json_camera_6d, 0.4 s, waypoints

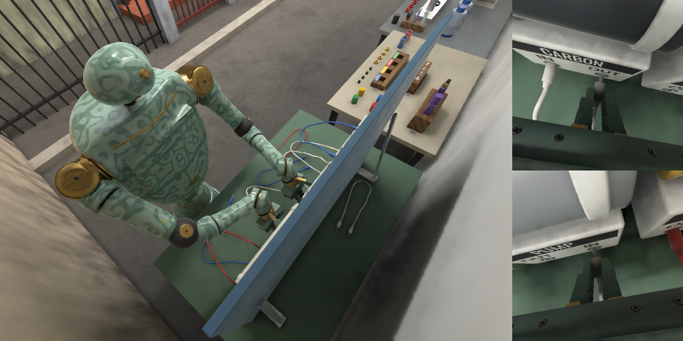R 97 253 1011, 43 70 57, -64 68 -35, 13. L 203 131 1074, 44 69 57, -63 69 -35, 13. Base. Camera 1859, -6 -51 -86
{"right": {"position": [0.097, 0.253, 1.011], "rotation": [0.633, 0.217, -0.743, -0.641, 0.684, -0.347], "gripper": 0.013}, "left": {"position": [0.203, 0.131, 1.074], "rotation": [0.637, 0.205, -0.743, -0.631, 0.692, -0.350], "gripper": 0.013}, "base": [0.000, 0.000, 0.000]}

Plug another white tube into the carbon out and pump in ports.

{"right": {"position": [0.102, 0.257, 1.009], "rotation": [0.633, 0.215, -0.744, -0.641, 0.685, -0.347], "gripper": 0.000}, "left": {"position": [0.211, 0.137, 1.071], "rotation": [0.636, 0.204, -0.745, -0.632, 0.692, -0.350], "gripper": 0.000}, "base": [0.000, 0.000, 0.000]}
